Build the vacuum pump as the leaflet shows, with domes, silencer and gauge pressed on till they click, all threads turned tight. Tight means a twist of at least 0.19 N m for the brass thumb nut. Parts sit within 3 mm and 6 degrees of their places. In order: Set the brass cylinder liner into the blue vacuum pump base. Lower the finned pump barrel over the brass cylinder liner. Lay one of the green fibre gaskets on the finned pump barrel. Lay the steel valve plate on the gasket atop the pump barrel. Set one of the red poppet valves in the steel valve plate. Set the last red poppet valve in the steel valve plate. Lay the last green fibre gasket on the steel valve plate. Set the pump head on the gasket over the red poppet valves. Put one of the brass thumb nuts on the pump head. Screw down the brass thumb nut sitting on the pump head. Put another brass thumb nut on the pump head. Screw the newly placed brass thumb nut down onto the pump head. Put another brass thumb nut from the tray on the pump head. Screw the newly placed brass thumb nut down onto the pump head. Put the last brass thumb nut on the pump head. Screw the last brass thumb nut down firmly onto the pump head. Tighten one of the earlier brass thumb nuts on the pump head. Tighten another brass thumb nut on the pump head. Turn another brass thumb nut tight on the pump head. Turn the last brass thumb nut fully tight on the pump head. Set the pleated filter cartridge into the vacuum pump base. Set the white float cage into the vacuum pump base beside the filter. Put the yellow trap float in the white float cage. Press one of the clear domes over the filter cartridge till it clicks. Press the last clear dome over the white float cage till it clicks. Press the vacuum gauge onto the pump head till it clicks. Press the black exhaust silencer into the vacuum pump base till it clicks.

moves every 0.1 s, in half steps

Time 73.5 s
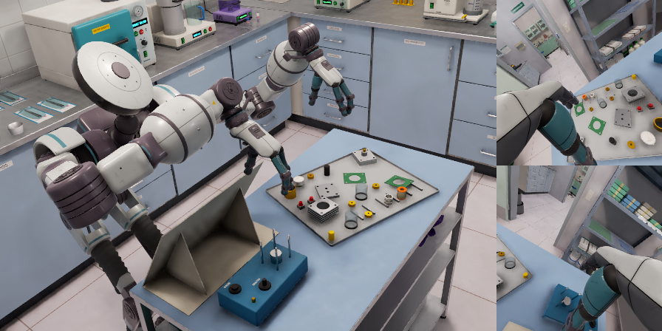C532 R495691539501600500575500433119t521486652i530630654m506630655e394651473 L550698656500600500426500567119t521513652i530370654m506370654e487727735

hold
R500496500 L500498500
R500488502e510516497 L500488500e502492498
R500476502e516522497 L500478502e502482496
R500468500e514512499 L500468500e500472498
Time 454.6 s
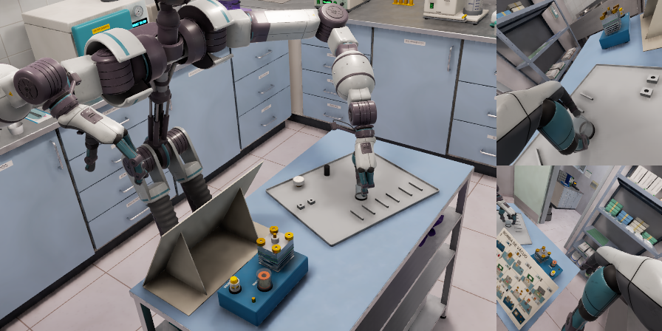C532 R407651497500600500593500463119t521486652i530630654m506630655e283632548 L573755611500600500494500600025t521473653i522411654m509445592e562650738

hold
Lt500496500i500504500
Lt500496500
Lt500501500i500499500
Lt501494499i501506499m500501499
Lt501488497i502512497m500501496
Lt501483496i502517496
Lm500500496
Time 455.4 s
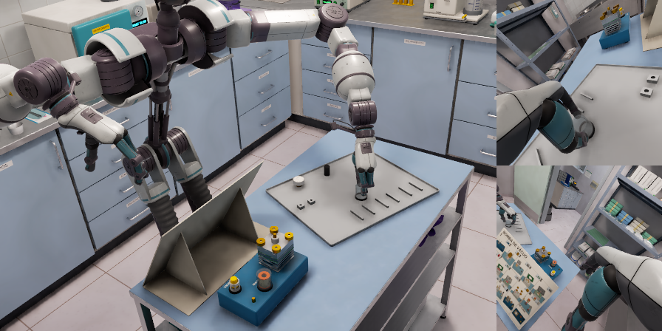C532 R407651497500600500593500463119t521486652i530630654m506630655e283632548 L573755611500600500494500600018t521469653i523415654m509446589e562650738

Lt501483496m500500496
Lm500500496
Lm500500496
Lt502484496i502516496m500500496
hold
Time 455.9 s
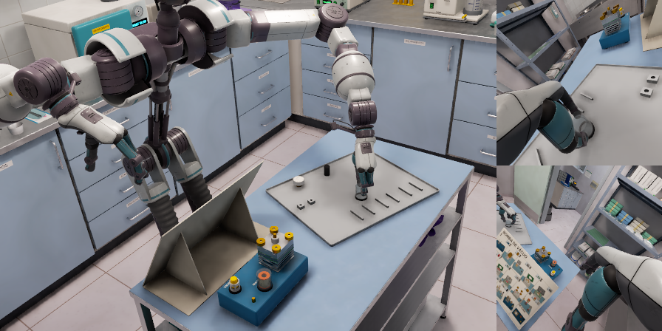C532 R407651497500600500593500463119t521486652i530630654m506630655e283632548 L573755611500600500494500600018t521469653i523415654m509446583e562650738

Lm500500496
hold
hold
L498476498m500498499e500488506
L492452493500502500500e499478508
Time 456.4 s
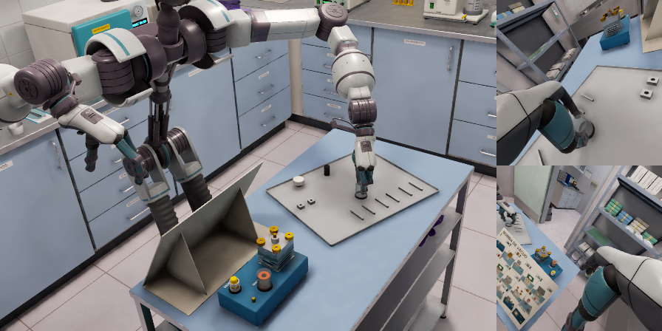C532 R407651497500600500593500463119t521486652i530630654m506630655e283632548 L572752610500600500495500600019t521469653i523415654m509445579e562650739

L474442472500506500500e505480492
L453444449500512500500e512486471
L439454432500516500500e520488449
L435462423500518500500
L431468423502518502500
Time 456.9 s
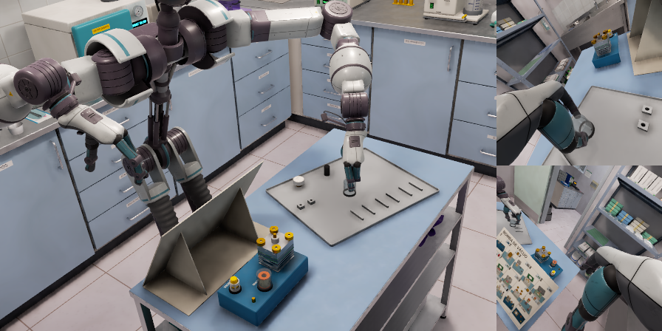C532 R407651497500600500593500463119t521486652i530630654m506630655e283632548 L558739595500600500508500600019t521469653i523415654m509444579e566646730

L431466423500518502500
L431466425498520500500e515490423
L431468425500520500500e514486419
L431466423500518500500e512488417
L429470423500518502500e508494414
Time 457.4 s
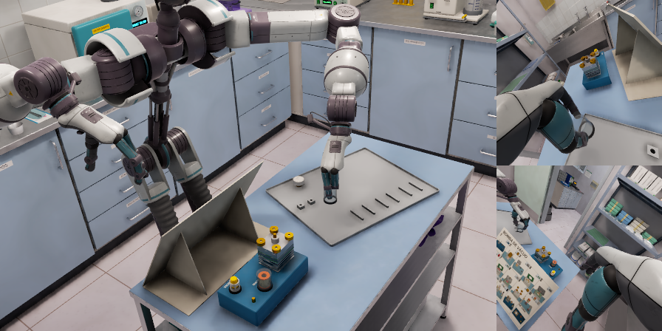C532 R407651497500600500593500463119t521486652i530630654m506630655e283632548 L539731574500600500525500597019t521469653i523415654m509444579e570643708

L431468425500518502500e504492414
L433462423498518500500e500490412
L431466425498518500500e498492412
L429468425500518500500e494492409
L431466423498518500500e488492407
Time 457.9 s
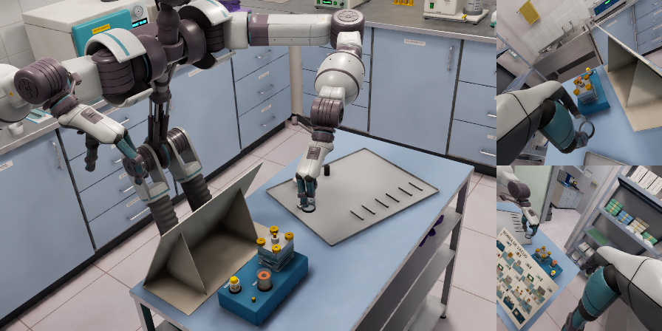C532 R407651497500600500593500463119t521486652i530630654m506630655e283632547 L520721554499600500541500591019t521469653i523415654m509444579e570641684

L431466423498518502500e484492409
L431470425500518502500e482494411
L431468425498520500500e476496406
L431470423498520500500e472498406
L429474423498518500500e466500405
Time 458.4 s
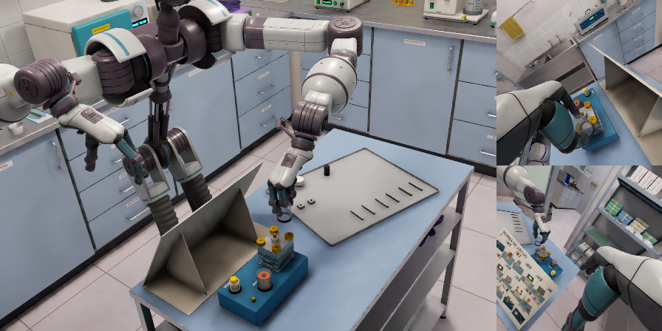C532 R407651497500600500593500463119t521486652i530630654m506630655e283632548 L503714535499600500556501583019t521469653i523415654m509444579e564639658

L429484423500518500500e462506405
L429490421500518500500e456512405
L427506421498518500500e450522406
L429516421498518500500e444526410
L433532427498518500500e442536414
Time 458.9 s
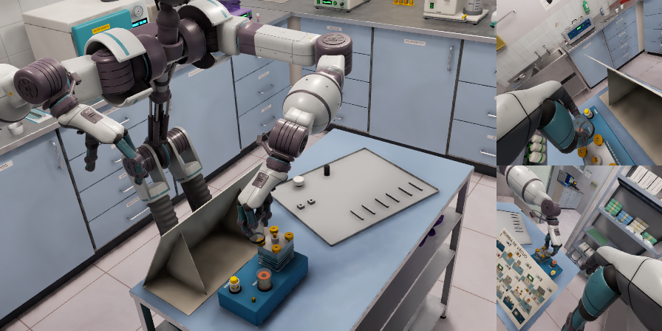C532 R407651497500600500593500463119t521486652i530630654m506630655e283632548 L482714511499600500570501571019t521469653i523415654m509444579e551643632

L435544429498518500500e439544420
L440552434498516500500e437546426
L446548440498514500500e436542435
L459540455498510500500e449534452
L472528470498506500500
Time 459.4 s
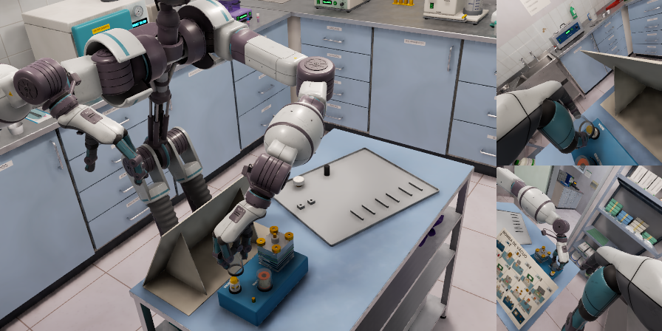C532 R407651497500600500593500463119t521486652i530630654m506630655e283632548 L468726496498600500579501561019t521469653i523415654m509444579e535655613

L487518487
L496508496
L500504500
hold
L500502500
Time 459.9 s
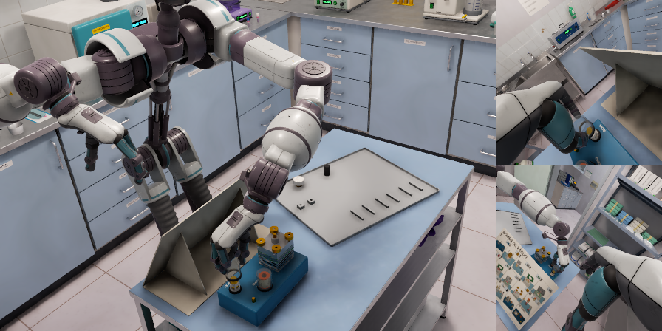C532 R407651497500600500593500463119t521486652i530630654m506630655e283632548 L467728495499600499579502561019t521469653i523415654m509444579e532657612

L500502500
hold
hold
L500500502500502500500
L500504502
L498506502502502498500
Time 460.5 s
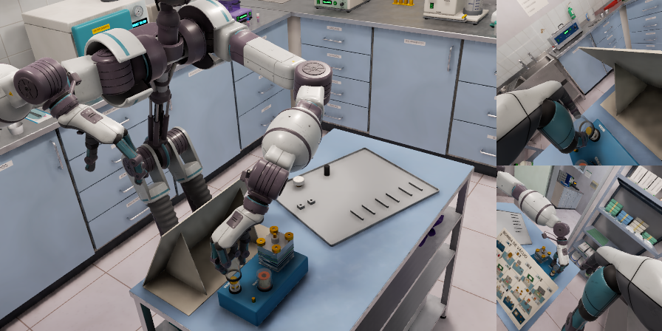C532 R407651497500600500593500463119t521486652i530630654m506630655e283632548 L467728495499600499580502560019t521469653i523415654m509444579e532657612

L498508502
L500510500
L502512500
L500510500
L500510500
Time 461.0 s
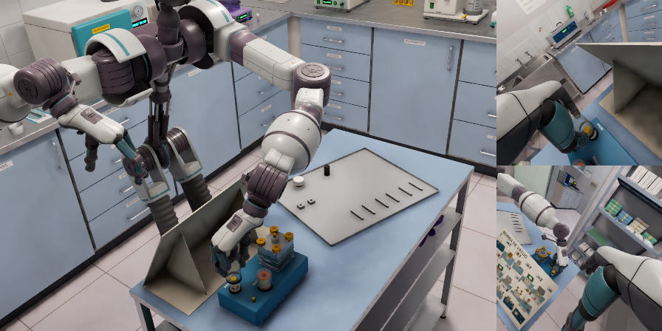C532 R407651497500600500593500463119t521486652i530630654m506630655e283632548 L467731495499600500580500560019t521469653i523415654m509444579e531659611

L500512500
L500512500
L500510500
L500510500
L500510500
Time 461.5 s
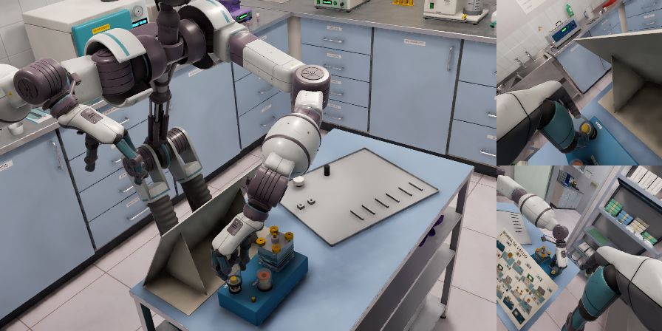C532 R407651497500600500593500463119t521486652i530630654m506630655e283632548 L467734495499600500580500560019t521469653i523415654m509444579e531661611

L500512500
L500510500e500500500
L500510500
L500510500
L500512502
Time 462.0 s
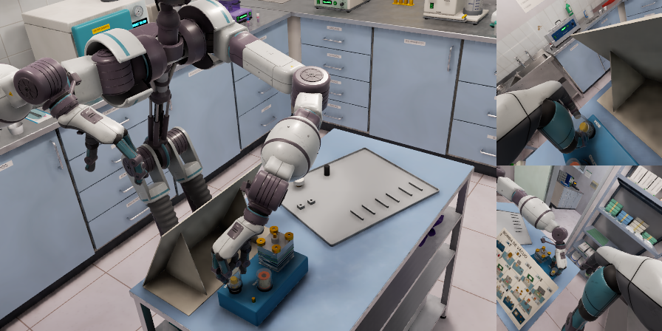C532 R407651497500600500593500463119t521486652i530630654m506630655e283632548 L466737495499600500580500560019t521469653i523415654m509444579e530662611

L502510500
L502510500
L500510500
L500510500
L500510500
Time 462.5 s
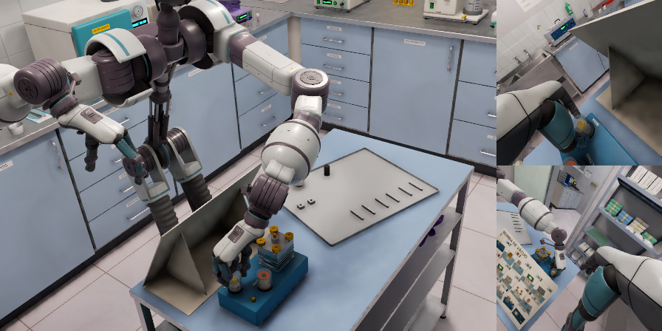C532 R407651497500600500593500463119t521486652i530630654m506630655e283632548 L467739495499600500580500560019t521469653i523415654m509444579e530664611

hold
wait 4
Lt503474492i504527492
Lt505461486i507539485
hold
L500502500500498500500t504460485i507540484
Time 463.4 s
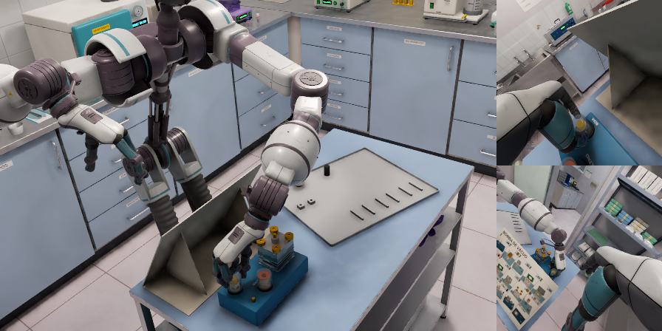C532 R407651497500600500593500463119t521486652i530630654m506630655e283632548 L467740495499600500580501560018t522468653i523415654m509444579e530664611

L500508500t505460485
L500516500500500500500
L500522502500502500500
L500530502
L500536500e494512498
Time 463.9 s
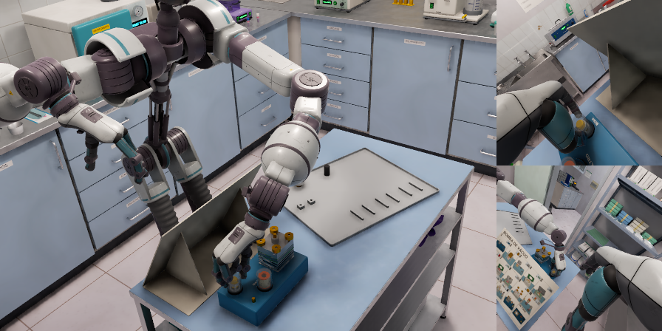C532 R407651497500600500593500463119t521486652i530630654m506630655e283632548 L467741495499600499580501560017t520467652i526415654m509444579e530665611

L500542500
hold
hold
hold
hold
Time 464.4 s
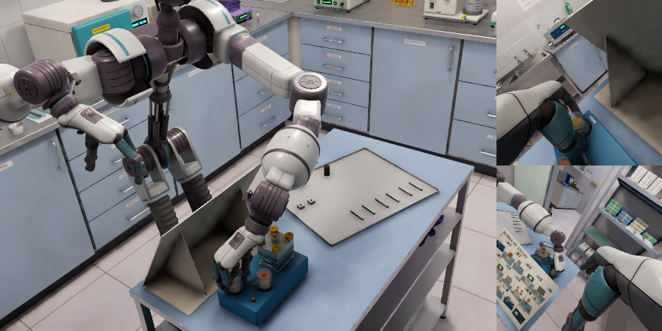C532 R407651497500600500593500463119t521486652i530630654m506630655e283632548 L466744495499600500580501560017t519467652i526415654m509444579e529667611

L500502498500500500500
hold
hold
L500502500
hold
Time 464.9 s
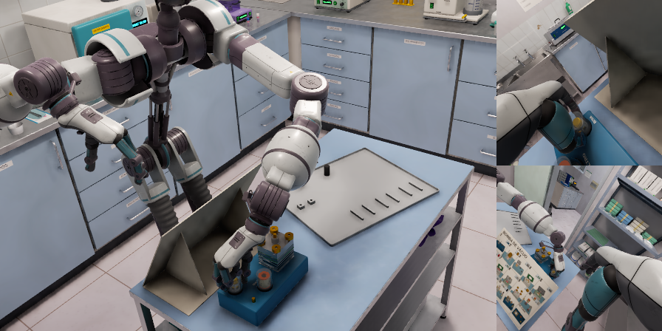C532 R407651497500600500593500463119t521486652i530630654m506630655e283632548 L466744495498600499580502560017t519467653i526415654m509444579e529667611

L500500500
hold
hold
hold
L500508500t505469490i502530490
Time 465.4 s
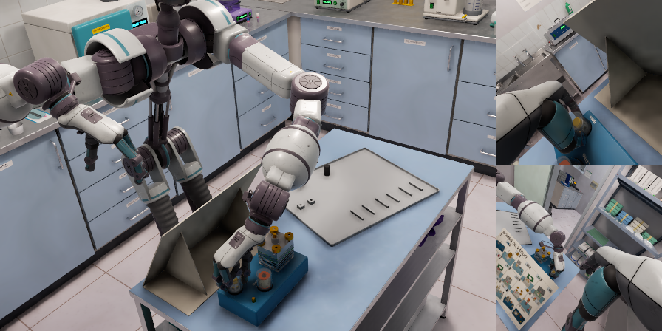C532 R407651497501600500593500463119t521486652i530630654m506630655e283632548 L466744495499600499580501560017t519467653i526415654m509444579e529667611

L502512500t502489498i500511498
L502512500t500501500i500499500
L502512500502500498500
hold
L500504498t501501500i500501500
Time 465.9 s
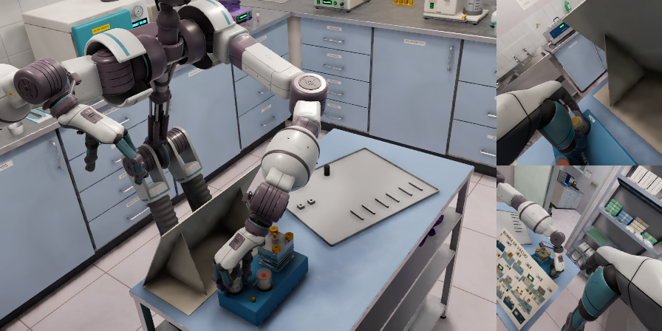C532 R407651497500600500593500463119t521486652i530630654m506630655e283632548 L467746495499600500580501560021t518469653i526413654m509444579e529667611

L500484500t501503500i500498500
L500466500t501508500i498494500m500501504
L500448500t502509500i497492500m500500507
L498442500t502505500i496495500m500500507e512464501
L500450500t501501500i497499500m500500507e510466501
